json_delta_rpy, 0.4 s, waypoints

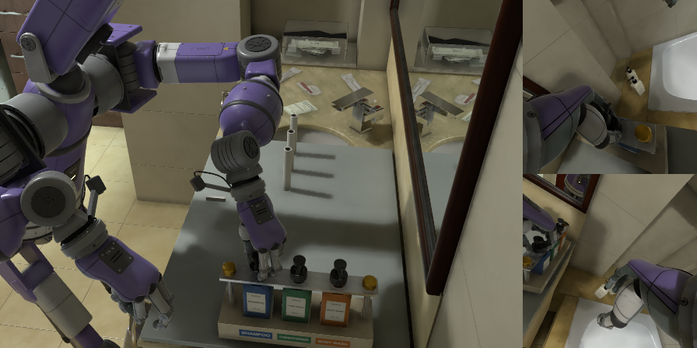R 441 -280 276, -1 1 -100, 100 0 -1, 50, tips 15 14 124, 24 79 125, 6 79 125, -10 40 66. L 524 -44 179, 0 0 -100, -84 54 0, 23, tips 20 -27 124, 23 -67 125, 6 -63 125, -10 -43 56. Base. Camera 826 -669 921, -34 72 -60, 90 43 0

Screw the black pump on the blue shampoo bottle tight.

{"right": {"position": {"x": -0.2, "y": -0.1, "z": 0.0}, "thumb": {"thumb_x": 0.1, "thumb_y": 0.1, "thumb_z": 0.0}, "index": {"index_x": 0.0, "index_y": -0.3, "index_z": 0.0}, "middle": {"middle_x": -0.5, "middle_y": 0.4, "middle_z": 0.0}, "ring": {"ring_x": 0.0, "ring_y": 0.0, "ring_z": -0.5}}, "left": {"position": {"x": -1.1, "y": -0.7, "z": 1.0}, "rotation": {"roll": -0.1, "pitch": 0.0, "yaw": -0.5}, "grip": 0.29, "thumb": {"thumb_x": -0.4, "thumb_y": 3.7, "thumb_z": -0.3}, "index": {"index_x": 0.0, "index_y": -3.6, "index_z": -0.2}, "middle": {"middle_x": -0.3, "middle_y": -2.4, "middle_z": 0.4}, "ring": {"ring_x": 0.0, "ring_y": 0.6, "ring_z": 0.5}}}
